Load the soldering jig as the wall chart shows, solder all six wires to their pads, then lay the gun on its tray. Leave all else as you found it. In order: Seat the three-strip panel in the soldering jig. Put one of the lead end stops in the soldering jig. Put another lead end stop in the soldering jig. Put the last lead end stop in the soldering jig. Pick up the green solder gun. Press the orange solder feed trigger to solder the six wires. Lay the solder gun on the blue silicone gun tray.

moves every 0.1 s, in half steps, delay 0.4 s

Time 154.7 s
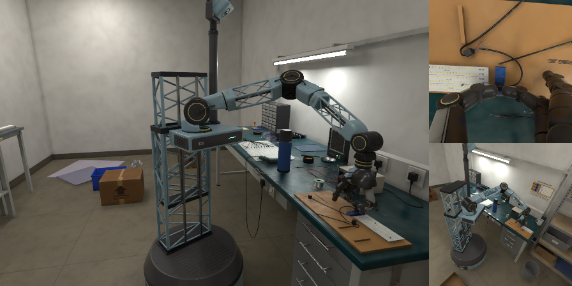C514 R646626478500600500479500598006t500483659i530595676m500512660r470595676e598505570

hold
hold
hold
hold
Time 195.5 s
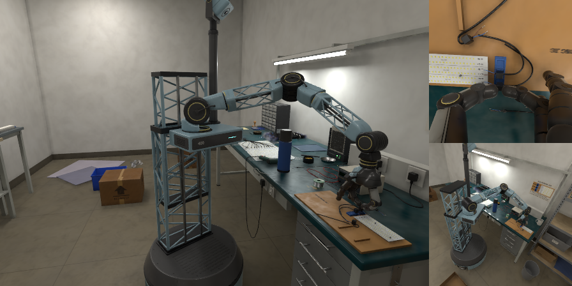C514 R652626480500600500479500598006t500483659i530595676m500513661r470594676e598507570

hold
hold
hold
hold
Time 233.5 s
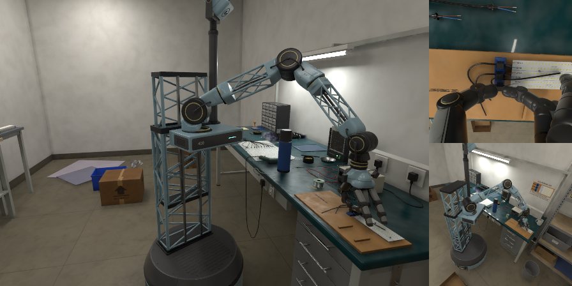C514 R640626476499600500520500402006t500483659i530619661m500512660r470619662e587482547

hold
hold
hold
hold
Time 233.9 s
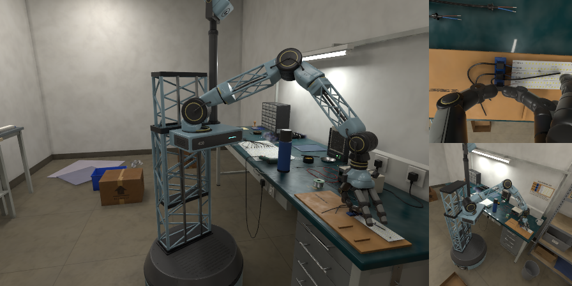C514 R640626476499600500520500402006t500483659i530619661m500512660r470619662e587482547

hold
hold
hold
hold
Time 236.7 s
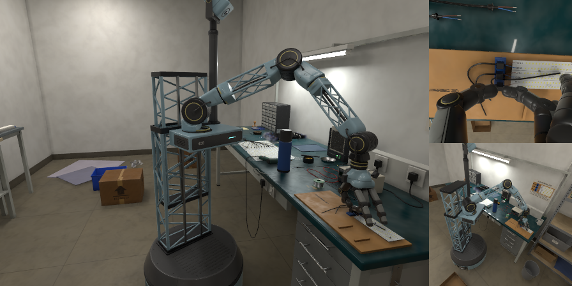C514 R640626476499600500520500402006t500483659i530619661m500512660r470619662e587482547

hold
hold
hold
hold
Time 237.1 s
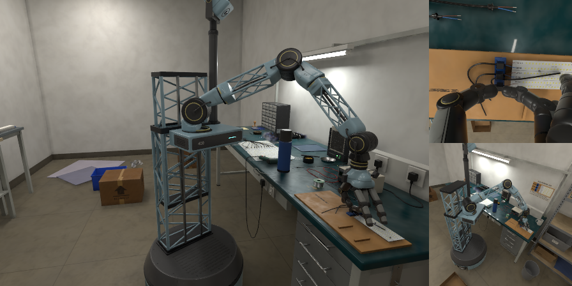C514 R640626476499600500520500402006t500483659i530619661m500512660r470619662e587482547

hold
hold
hold
hold
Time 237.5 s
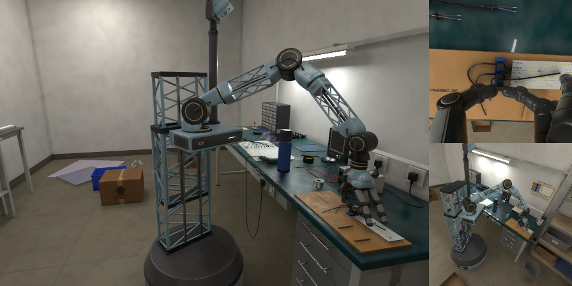C514 R640626476499600500520500402006t500483659i530619661m500512660r470619662e587482547

hold
hold
hold
hold
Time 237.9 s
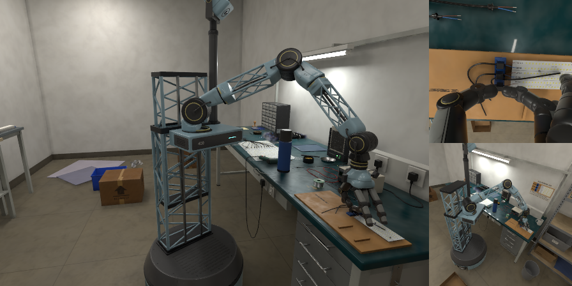C514 R640626476499600500520500402006t500483659i530619661m500512660r470619662e587482547

hold
hold
hold
hold
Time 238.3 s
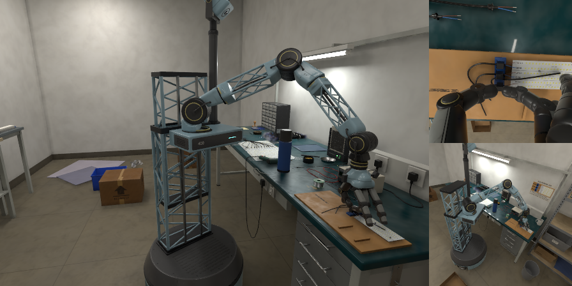C514 R640626476499600500520500402006t500483659i530619661m500512660r470619662e587482547

hold
hold
hold
hold
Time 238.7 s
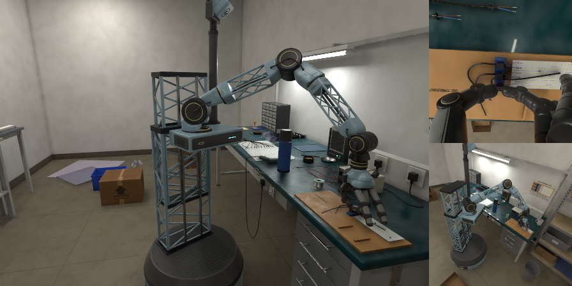C514 R640626476499600500520500402006t500483659i530619661m500512660r470619662e587482547

hold
hold
hold
hold
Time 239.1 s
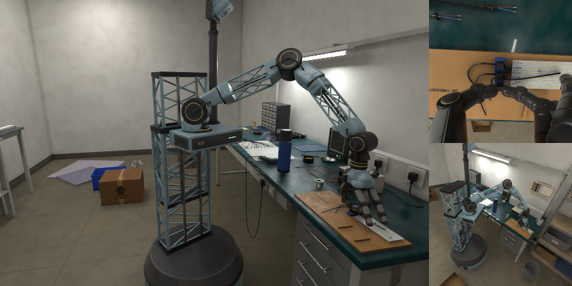C514 R640626476499600500520500402006t500483659i530619661m500512660r470619662e587482547

hold
hold
hold
hold
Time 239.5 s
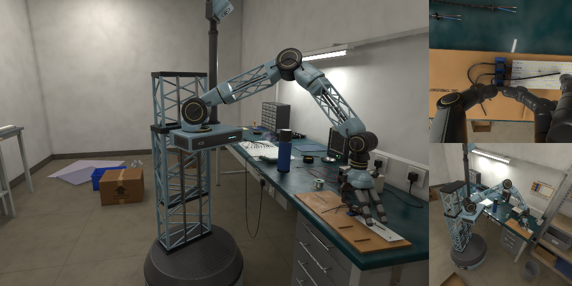C514 R640626476499600500520500402006t500483659i530619661m500512660r470619662e587482547

hold
hold
hold
hold
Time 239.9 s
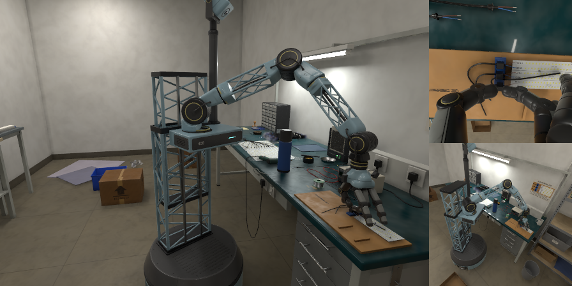C514 R640626476499600500520500402006t500483659i530619661m500512660r470619662e587482547

hold
hold
hold
hold
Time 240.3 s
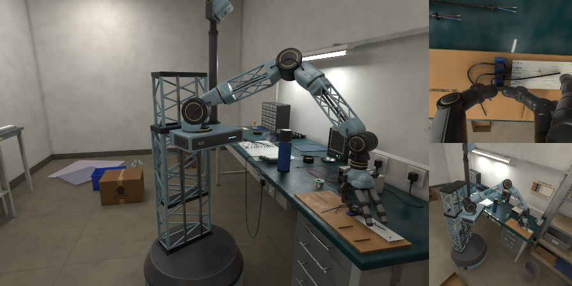C514 R640626476499600500520500402006t500483659i530619661m500512660r470619662e587482547

hold
R500490500
R498482501501498498500
R499474504
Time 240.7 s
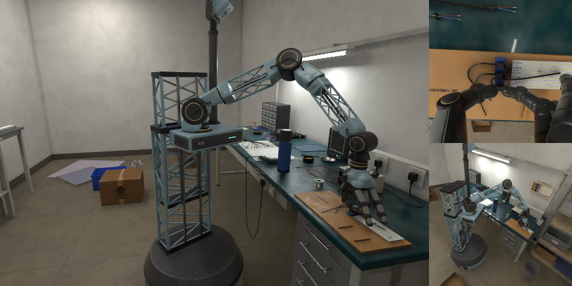C514 R640626476499600500520500402006t500483659i530619661m500512660r470619662e587482547

R501470510
R512478534500494500500
R521488556500488500500
R527496569498484501500
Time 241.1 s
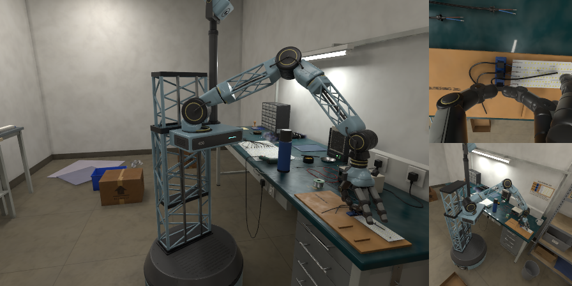C514 R640623476501600500520500402006t500483659i530619661m500512660r470619662e586479547

R526504574498480501500e505498546
R517514559501482502500e508506535
R512522540501488502500
R503524518
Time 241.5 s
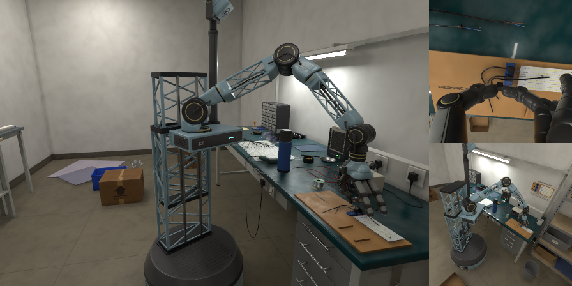C514 R645620489501600500530499404006t500483659i530619661m500512660r470619662e585476553

R495522504
R479514494501504498500
R466506491501508498500
R453498489500512500500
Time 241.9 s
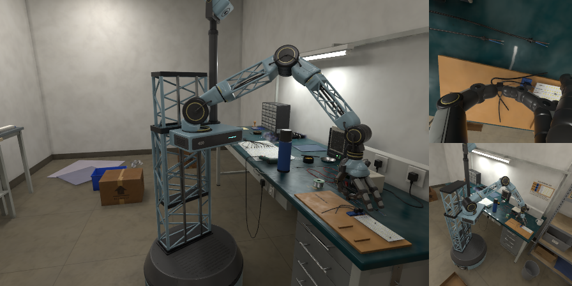C514 R647624496500600500537500407006t500483659i530619661m500512660r470619662e587478558

R447498484500516500500
R445500475500520500500
R449500461500524500500
R460500447501524502500
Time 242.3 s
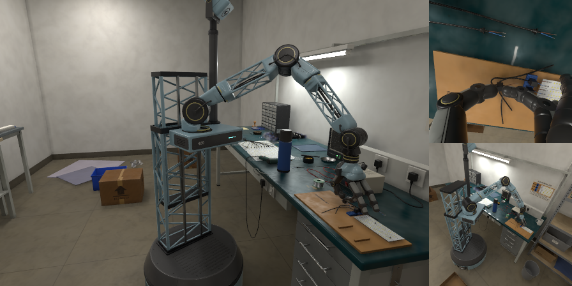C514 R639626494500600500530500405006t500483659i530619661m500512660r470619662e585475556

R473500437501522502500e504514472
R487500429500522500500e507522469
R500500429500520500500e509526466
R511500430500516500500e508530464
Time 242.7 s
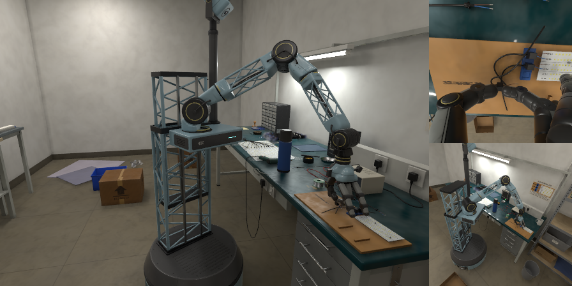C514 R630626487501600500516500401006t500483659i530619661m500512660r470619662e583473552

R518500434500514500500e509532466
R524498445500512500500e511532472
R523498458499508498500e510528476
R522492483499498498500
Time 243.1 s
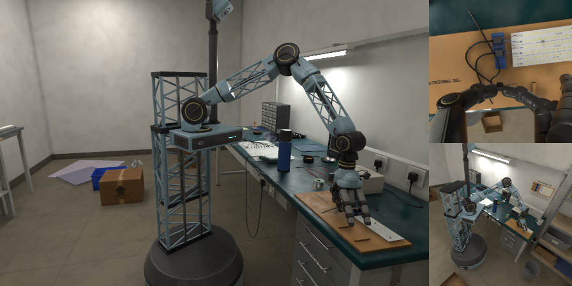C514 R630626470500600500500500400006t500483659i530619661m500512660r470619662e585478545

R518484511498486499500
R519482538498476499500
R521488550500470500500
R521500550500474500500
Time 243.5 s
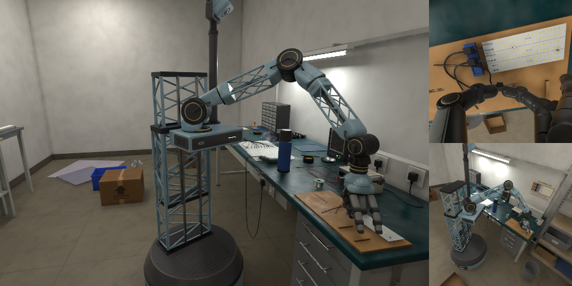C514 R634625463500600501496501400006t500483659i530619661m500512660r470619662e586483540

R519508542500480500500
R513514530
R509516516500496500500
R504510507
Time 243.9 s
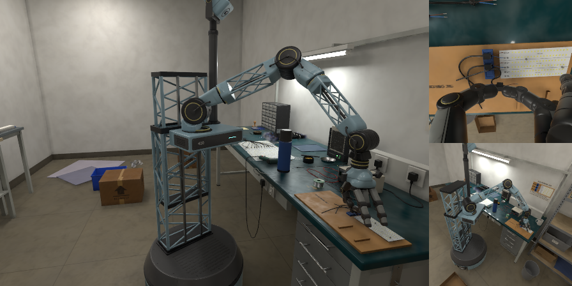C514 R638623472501600500515500401006t500483659i530619661m500512660r470619662e586480545

hold
hold
R500500500
hold
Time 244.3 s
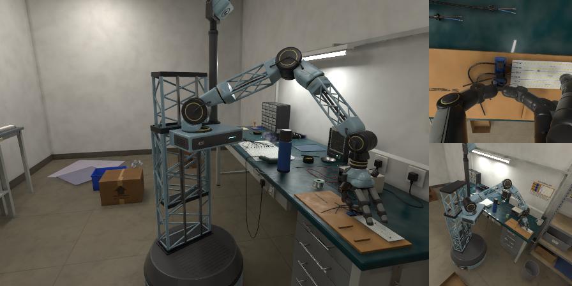C514 R640626477500600500520500402006t500483659i530619661m500512660r470619662e587481546

hold
hold
hold
hold
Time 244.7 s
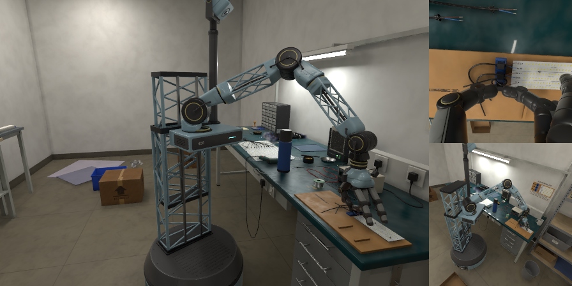C514 R641626477501600500520500402006t500483659i530619661m500512660r470619662e587481546

hold
hold
hold
hold
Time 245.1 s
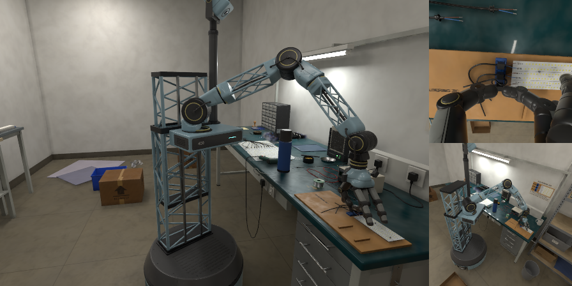C514 R641626477501600500520500402006t500483659i530619661m500512660r470619662e587481546

hold
hold
hold
hold
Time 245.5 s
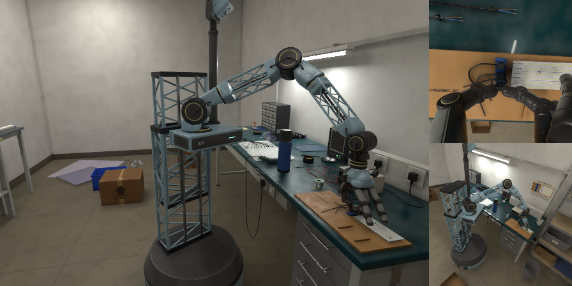C514 R641626477501600500520500402006t500483659i530619661m500512660r470619662e587481546

hold
hold
hold
hold
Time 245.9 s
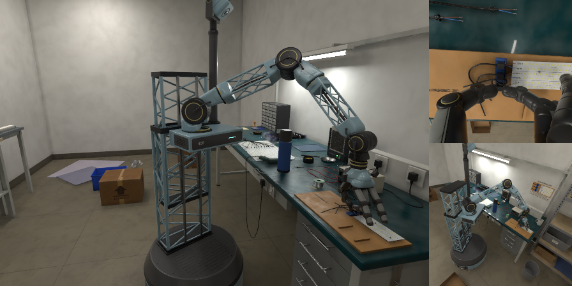C514 R641626477501600500520500402006t500483659i530619661m500512660r470619662e587481546

hold
hold
hold
hold
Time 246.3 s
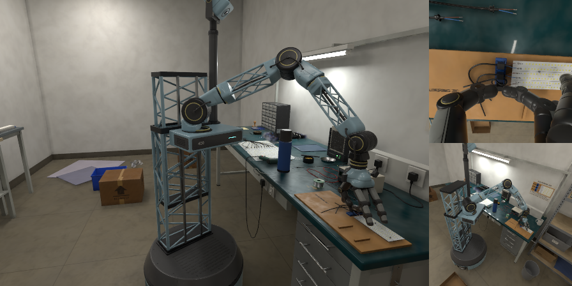C514 R641626477501600500520500402006t500483659i530619661m500512660r470619662e587481546

hold
hold
hold
hold
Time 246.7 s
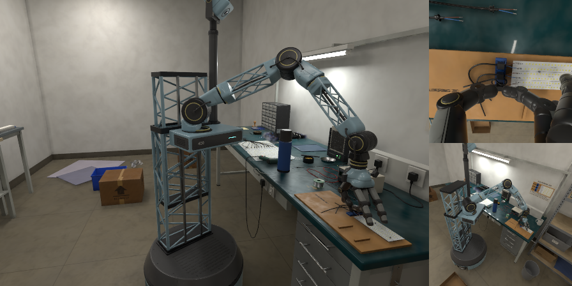C514 R641626477501600500520500402006t500483659i530619661m500512660r470619662e587481546

hold
hold
hold
hold
